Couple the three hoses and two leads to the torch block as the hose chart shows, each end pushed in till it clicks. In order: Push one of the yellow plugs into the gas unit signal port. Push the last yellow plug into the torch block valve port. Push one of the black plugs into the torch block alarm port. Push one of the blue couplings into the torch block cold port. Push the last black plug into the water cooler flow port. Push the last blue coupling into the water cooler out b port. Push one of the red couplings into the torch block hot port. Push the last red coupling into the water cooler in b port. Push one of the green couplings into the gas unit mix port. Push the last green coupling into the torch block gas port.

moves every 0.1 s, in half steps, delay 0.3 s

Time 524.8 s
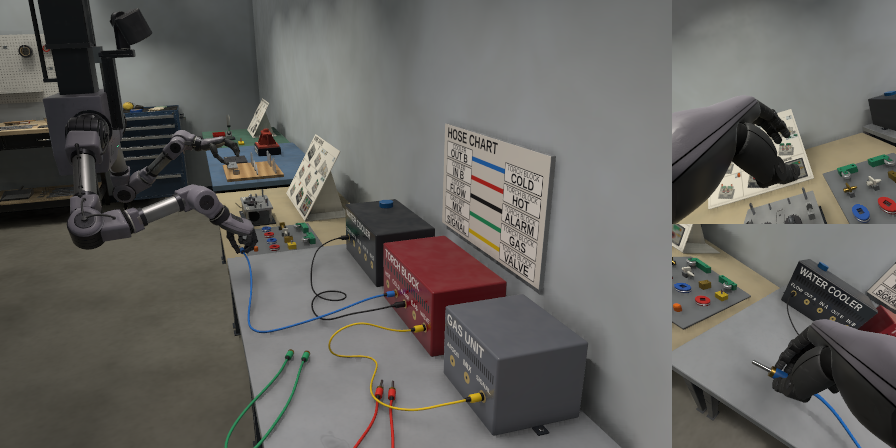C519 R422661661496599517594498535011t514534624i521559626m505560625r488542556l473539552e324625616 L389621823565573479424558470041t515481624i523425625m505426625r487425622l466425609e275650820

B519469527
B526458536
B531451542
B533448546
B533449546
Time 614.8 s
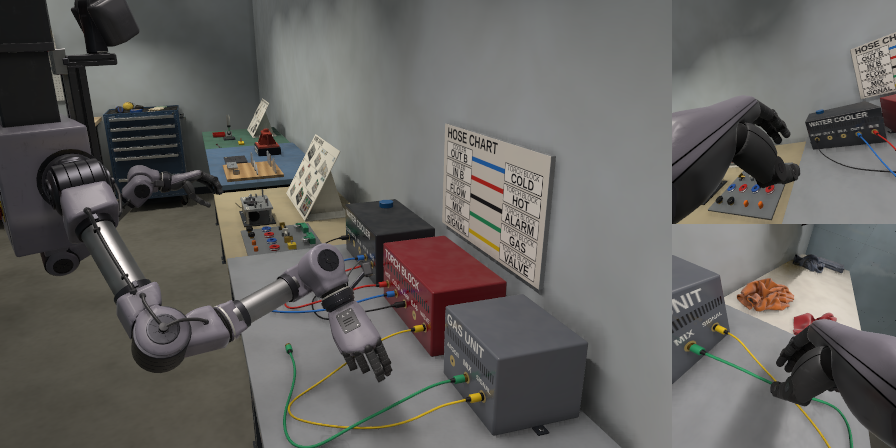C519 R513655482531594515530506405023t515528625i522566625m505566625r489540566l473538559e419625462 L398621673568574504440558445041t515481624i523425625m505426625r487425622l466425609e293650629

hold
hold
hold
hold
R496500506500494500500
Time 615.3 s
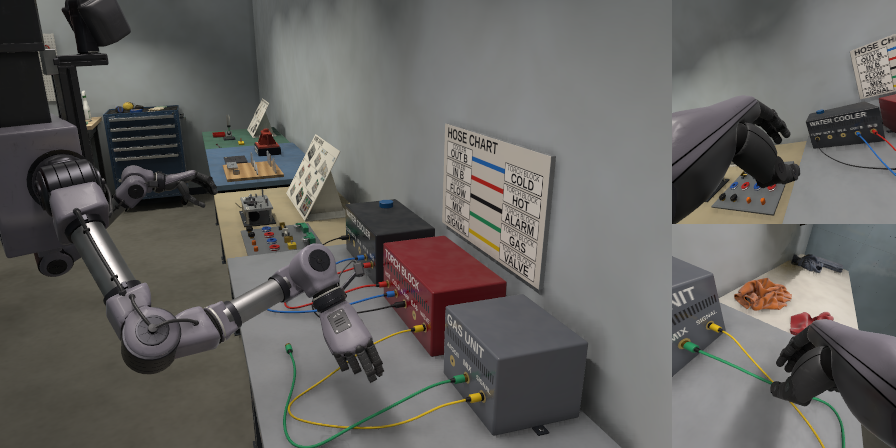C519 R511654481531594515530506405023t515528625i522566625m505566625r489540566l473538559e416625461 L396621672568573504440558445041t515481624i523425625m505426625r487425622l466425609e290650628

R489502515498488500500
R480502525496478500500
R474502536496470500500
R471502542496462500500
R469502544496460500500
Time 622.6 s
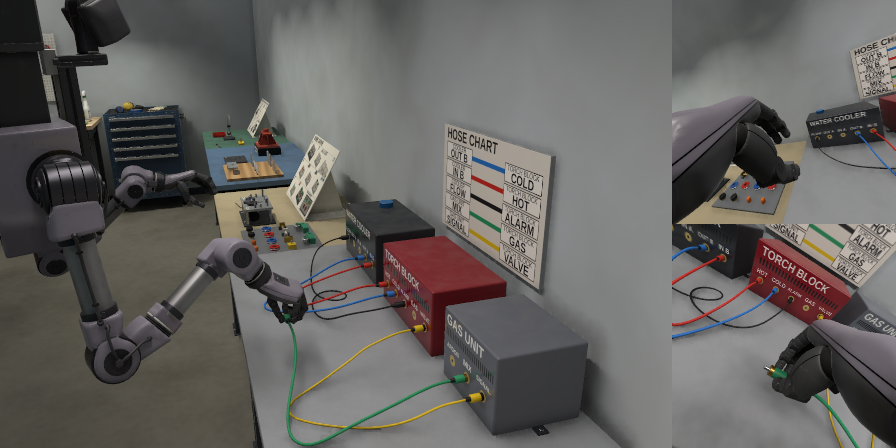C519 R466661547498599516597498523010t515534624i522559625m505559625r488542556l472539551e382654498 L396621672568573504440558445041t515481624i523425625m505426625r487425622l466425609e290650628

B515505492
B530510483
B543515476
B551517471
B553517471
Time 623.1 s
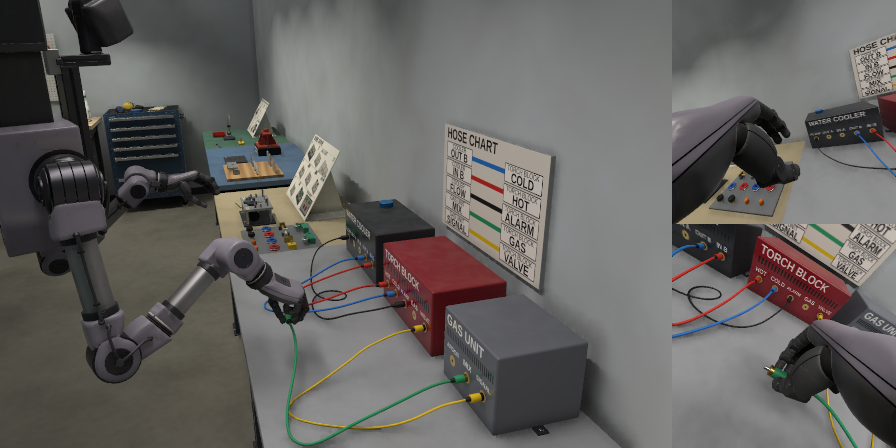C519 R468662547498599515598498522010t515534624i522559625m505559625r488543556l472540551e383654499 L399621674568574503439558446041t515481624i523425625m505426625r487425622l466425609e292650630

B547515474
B536512480
B520507488
hold
hold
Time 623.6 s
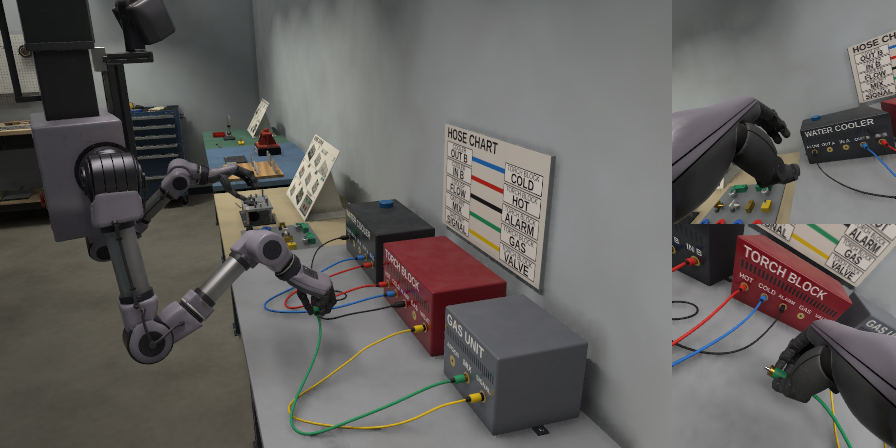C519 R485661555500599516599498512010t515534624i522559625m505559625r488543556l472540551e394654514 L429621688568573497435558452041t515481624i523425625m505426625r487425622l466425609e316650653

hold
hold
hold
hold
hold
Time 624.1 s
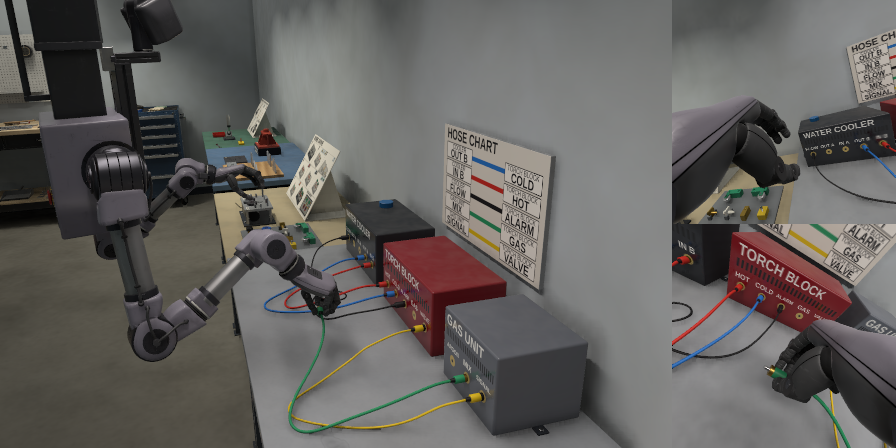C519 R486661555500599516599498511010t515534624i522559625m505559625r488543556l472540551e396654517 L432621689568573496434558453041t515481624i523425625m505426625r487425622l466425609e321650658

R504500500500506500500
R510500499500512500500
R518500501500522502500
R524500500500532502500
R528502500500538502500t502516495i499491497l500501500
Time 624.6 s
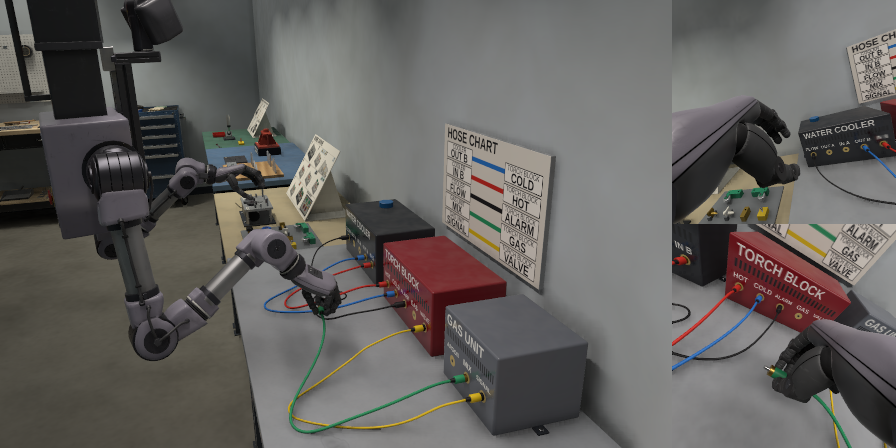C519 R486661556501599516600498508010t515534624i522559625m505559625r488543556l472540551e396654518 L432621689568573496434558453041t515481624i523425625m505426625r487425622l466425609e322650658

R530502500500538502500t503519494i499490497m500491496
R530502500500538502500t503521492i499489496m500490495
R530500500500540502500t503522492m500489495
R530502500500540502500t503519493m500490496
R530502500500540502500t503521492i499488495m500489495
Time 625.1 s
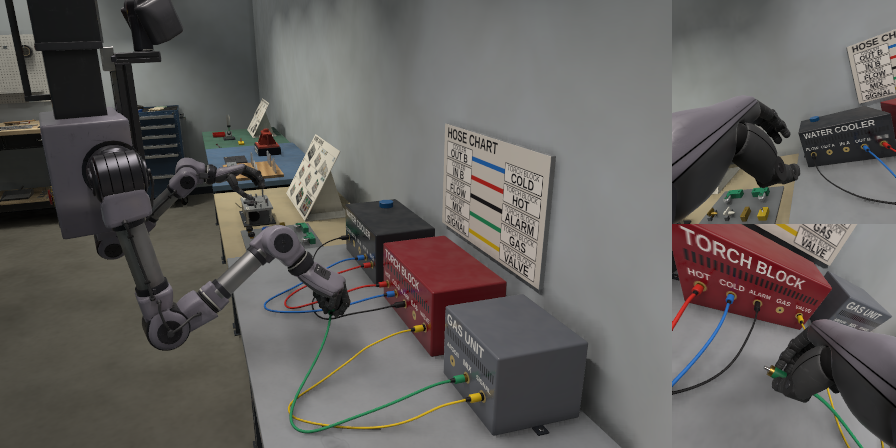C519 R493662555503599516598500479010t515534624i522559625m505559625r488543556l472541551e400655529 L432621689568573496434558453041t515481624i523425625m505426625r487425622l466425609e322650658

R530502500500540502500t502518494i499490496m500491496
R530500500500540502500t503521493i499489496m500490495
R532500500500540502500t502515495i499492497m500493496
R530502500500538502500
R530502500500540502500m500493497
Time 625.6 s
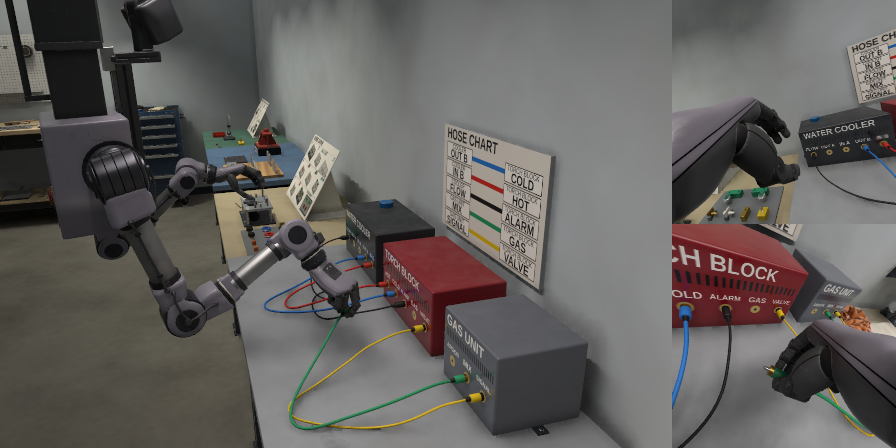C519 R502662555507599515582503442010t515534624i522559625m505558625r488543556l472541551e409652542 L432621689568573496434558453041t515481624i523425625m505426625r487425622l466425609e322650658

R530502500500540504500
R530500500500538504500
R530500498500540502500
R530500500500540502500
R530502500500538502500
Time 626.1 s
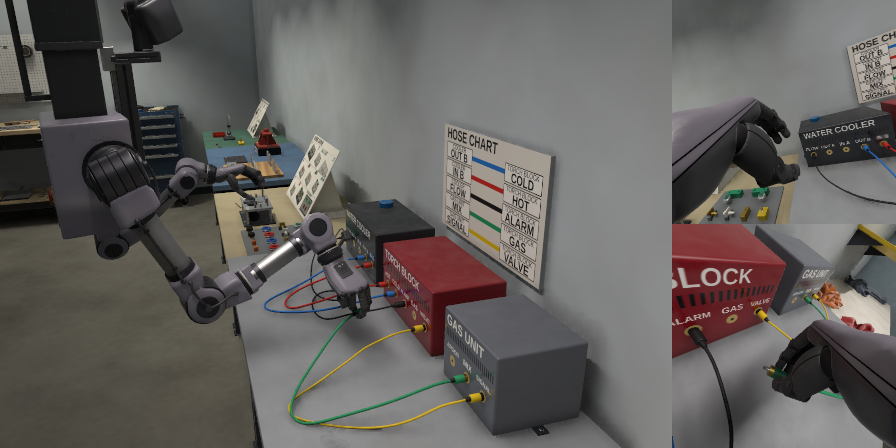C519 R509663555509599513559505420010t515534624i522559625m505559625r488543556l472541551e417648547 L432621689568573496434558453041t515481624i523425625m505426625r487425622l466425609e322650658

R530506500500534502500
R530512502500530502500
R528520504502520502500
R526524506502510500500
R520524505m500492496
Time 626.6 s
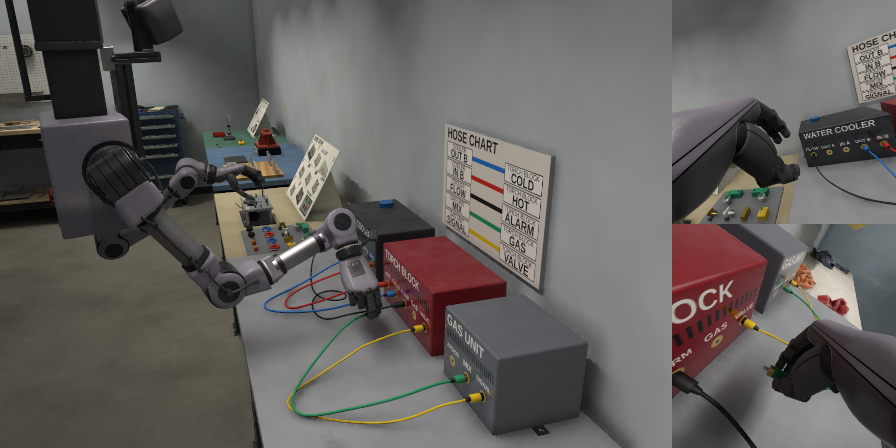C519 R517664555511599510529506405010t515534624i522559625m505559625r488543556l472541551e429641552 L432621689568573496434558453041t515481624i523425625m505426625r487425622l466425609e322650658

R512516503t502516495m500491496
R506510502t502515495m500492496
hold
hold
hold
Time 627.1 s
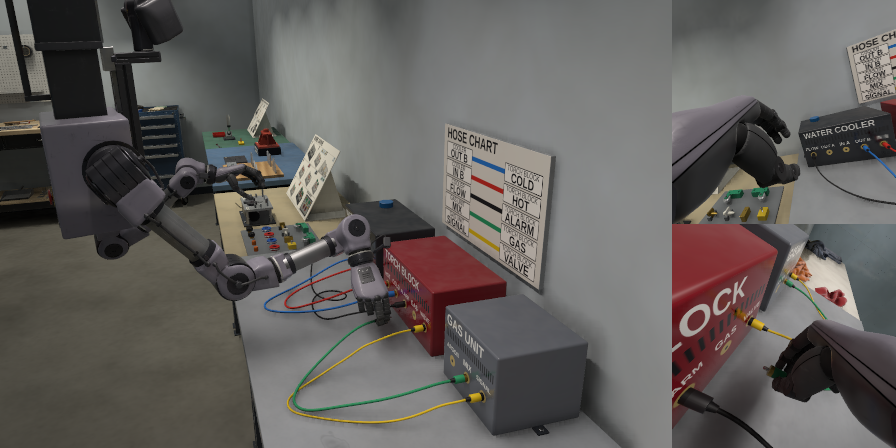C519 R523669556512599510522507403010t515534624i522559625m505559625r488543556l472541551e434637553 L432621689568573496434558453041t515481624i523425625m505426625r487425622l466425609e322650658

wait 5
R508500501
R518500505498502502500
R531498508498504502500
R537498510500504502500
R537498510500504502500
R537498510
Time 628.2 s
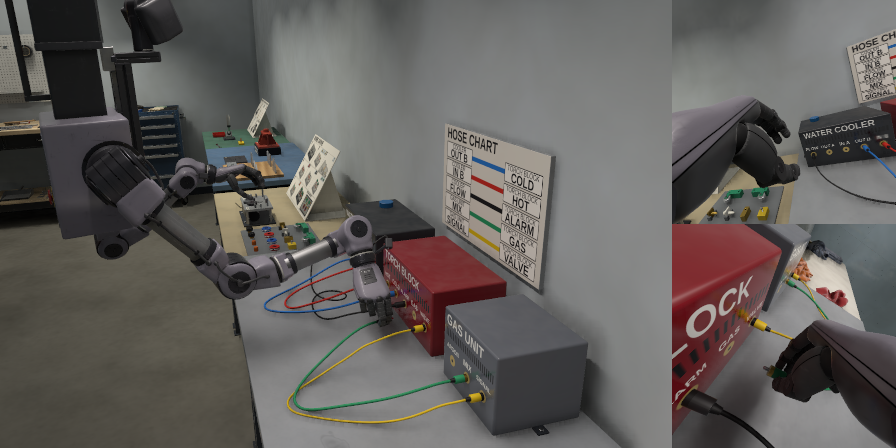C519 R524669556511599509522507403010t515534624i522559625m505559625r488543556l472541551e436636554 L432621689568573496434558453041t515481624i523425625m505426625r487425622l466425609e322650658

R535498510500502500500t503517494i499491497m500491496
R529500508500502500500t503519493i499490496m500490495
R520500505t503522492i499489496m500489495
R514500503t502514495i499492497m500492496
R510500503
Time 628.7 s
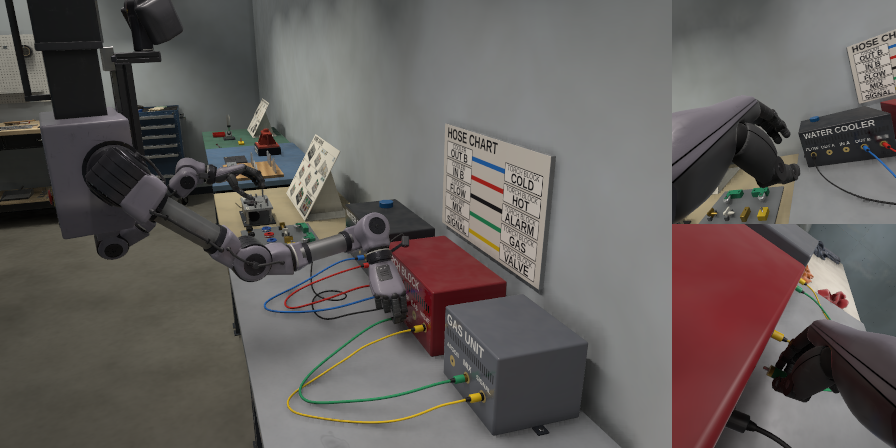C519 R534669559510599509519507402010t515534624i522559625m505559625r488543556l472541551e445626557 L432621689568573496434558453041t515481624i523425625m505426625r487425622l466425609e322650658

R508500503m500493497
R506500502500500500500t503515495
R504498502t503518494i499491497m500492496
Rt504520493m500490495
Rt504522492i499489496m500489495
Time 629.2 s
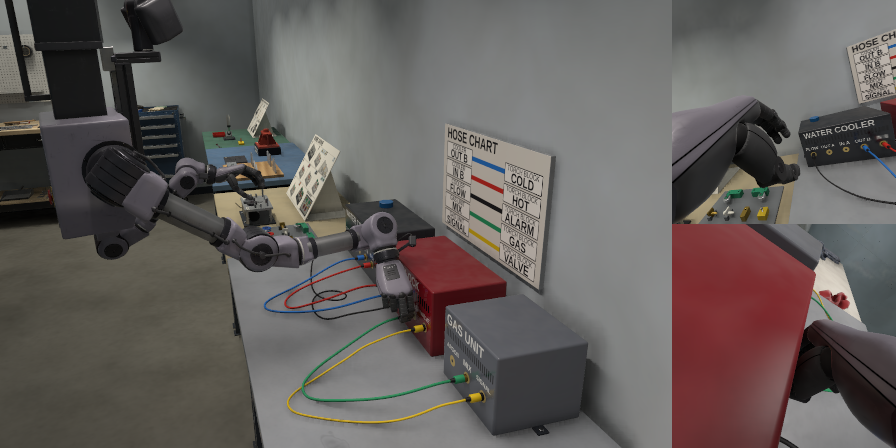C519 R537669559510599508518507402010t515534624i522559625m505558624r488543556l472541551e449622559 L432621689568573496434558453041t515481624i523425625m505426625r487425622l466425609e322650658

hold
Rt505526490i499487495m500487494
R508496505t506536482i498481492m500482490
R515494509t507538480i498480491m500481489
R519492511i498479491m500480489
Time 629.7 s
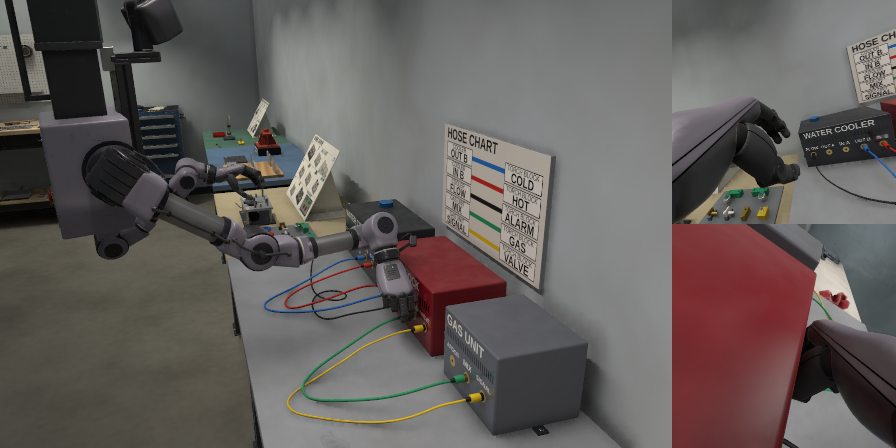C519 R537669559510599508518507402009t515534624i521559625m505558625r488543556l472541551e449621559 L432621689568573496434558453041t515481624i523425625m505426625r487425622l466425609e322650658

R521492511
R519492511
hold
hold
R511494507
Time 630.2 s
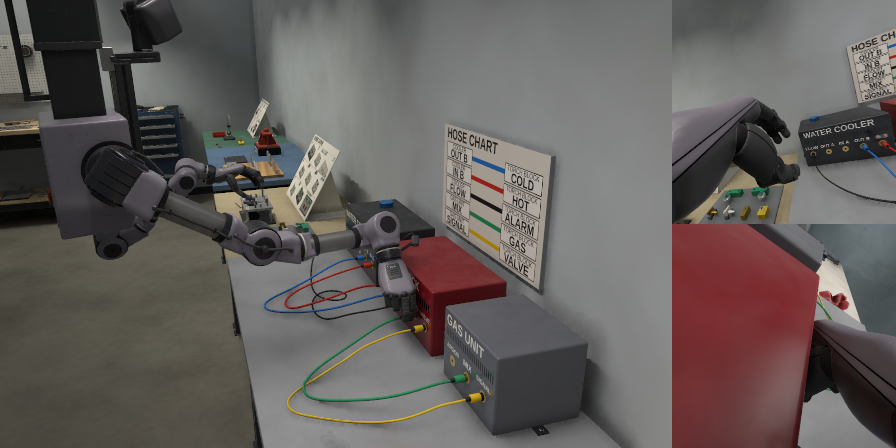C519 R539669560509599508518506402008t514536624i522559625m505559625r488543556l472541551e451618560 L431621689568574495434558453041t515481624i523425625m505426625r487425622l466425609e322650658

R506496506
R502498502
R498500500
R494502496
hold
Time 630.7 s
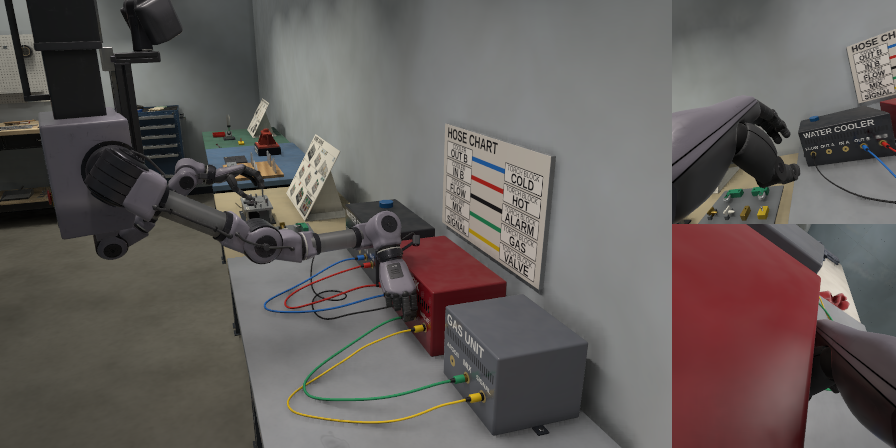C519 R539669560509599508518506402008t514536624i522559625m505559625r488543556l472541551e451618560 L431621689568573495434558453041t515481624i523425625m505426625r487425622l466425609e322650658

Rt506531486i499482492m500484491r500501500l500500499
Rt504533484i499483493m500485492
Rt504537481i498481492m500483491
Ri498480492m500482491
R498502498t503528488i499486495m500488494r500499502l500499502
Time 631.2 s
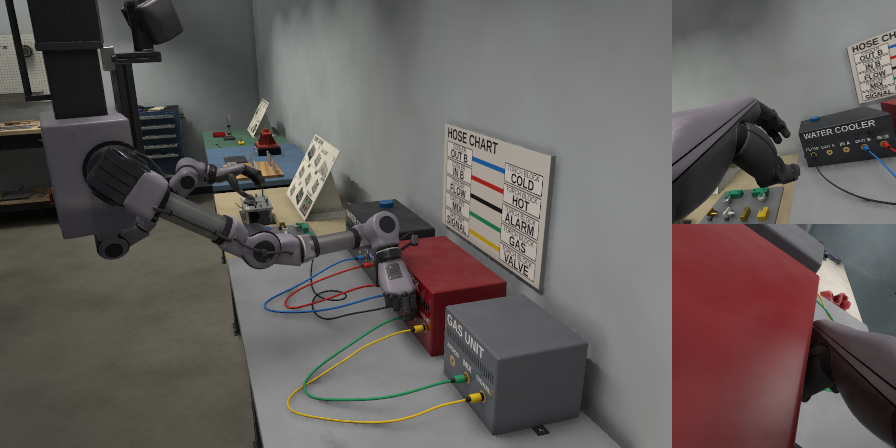C519 R539669560510599509519507402008t516535624i522559625m505558625r488543556l472541551e450620559 L432621689568573496434558453041t515481624i523425625m505426625r487425622l466425609e322650658

R498500500t501508497i500498498m500499498r500499505l500499504
Rt500494500i501506500m500507500r500497507l501497506
Rt500491500i501507500m500508500r500499506l500499505
R498494498t500491501i501506501m500508501r500499505l500499505
R496484498t500497501i500501500m500502501
